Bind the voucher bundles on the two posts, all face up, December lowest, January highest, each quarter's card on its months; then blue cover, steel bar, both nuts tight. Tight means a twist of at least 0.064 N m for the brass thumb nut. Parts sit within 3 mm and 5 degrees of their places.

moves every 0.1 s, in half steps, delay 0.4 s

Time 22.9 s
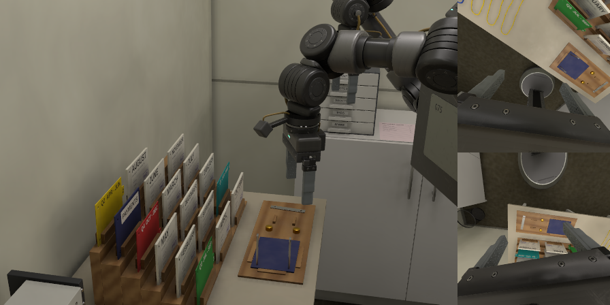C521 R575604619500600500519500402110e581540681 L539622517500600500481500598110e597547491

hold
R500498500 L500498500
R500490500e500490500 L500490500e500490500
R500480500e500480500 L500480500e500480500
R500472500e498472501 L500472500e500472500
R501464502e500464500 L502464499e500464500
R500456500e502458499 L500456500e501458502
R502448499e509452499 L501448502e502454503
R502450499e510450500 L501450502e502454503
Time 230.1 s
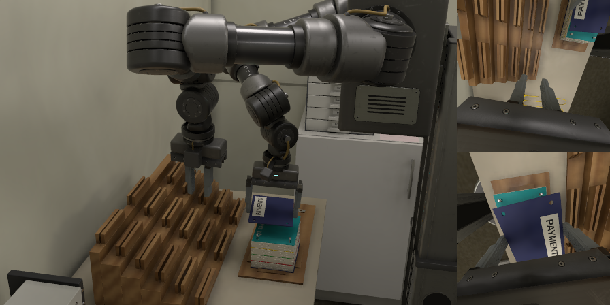C521 R530670577496600500401496511108e503575624 L487635537497599510596506472028e477539477

hold
hold
hold
R496500483
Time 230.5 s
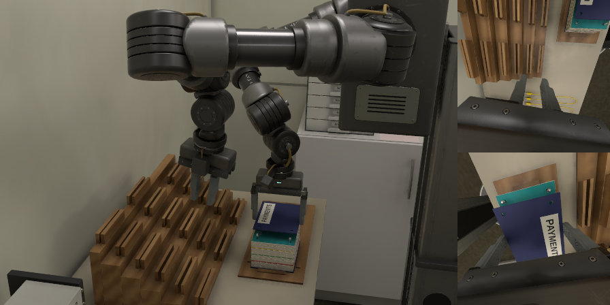C521 R533673577500600501402500518108e505579624 L489637533488599510593514466028e478540476

R494500470
R495502476
R499506491
R499508498
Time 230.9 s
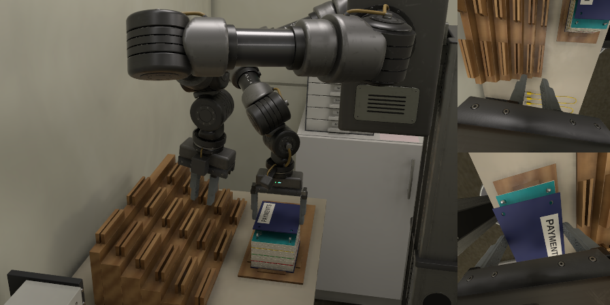C521 R533673577500600500402500518108e505579624 L489637533489599510593514466028e478540476

R501510502
R501518502
R500524503498500501510
R500516500
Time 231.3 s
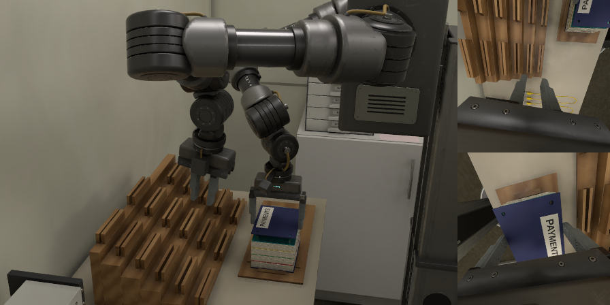C521 R532674572500600501402500518108e505579620 L489637533489599510593514466028e478540476

R500506500500500500500
R500500500
hold
hold
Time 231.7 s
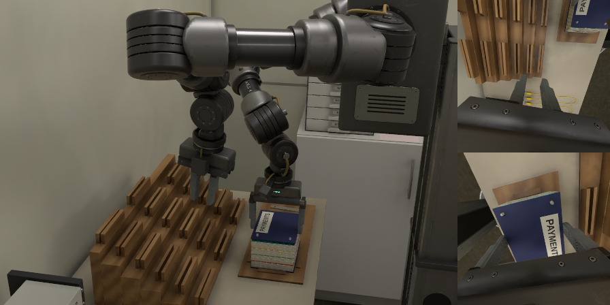C521 R532678573500600500402500518109e506582621 L489637533489599510593514466028e478540476

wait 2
R501472502
R502448506500504500460
R504446519500516500460
R507460537500528500460
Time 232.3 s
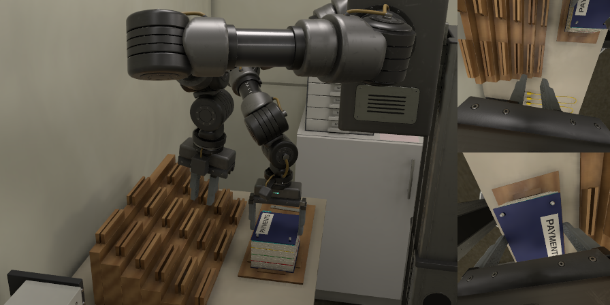C521 R532678573500600500402500518110e506583621 L489637533489599510593514466028e478540476

R510476549500534500460e493482539
R510494552500536500460e494482536
R510502552500536500460e494480533
R509500550500538500471e498486538
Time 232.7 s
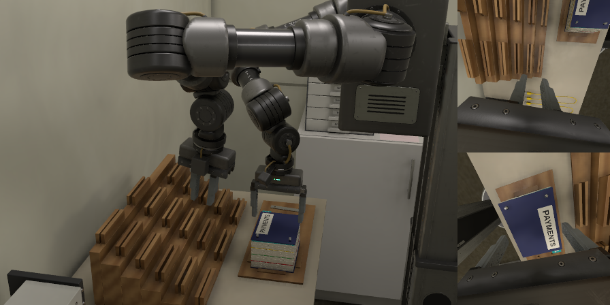C521 R533669575500600500403500526099e504577622 L489637533489599510593514466028e478540476

R510500549502538499500
R510500549500536500500
R511500551500536500500
R510502552500536500500
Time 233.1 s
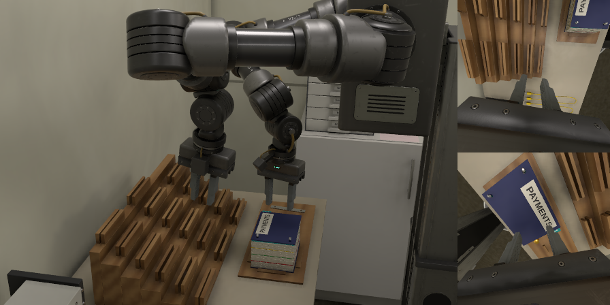C521 R535667586499600500414500550042e503573630 L489637533489599510593514466028e478540476

R510502552500536500500
R510500549500536500500
R510500549500536500500
R510502549500536500500e521510561
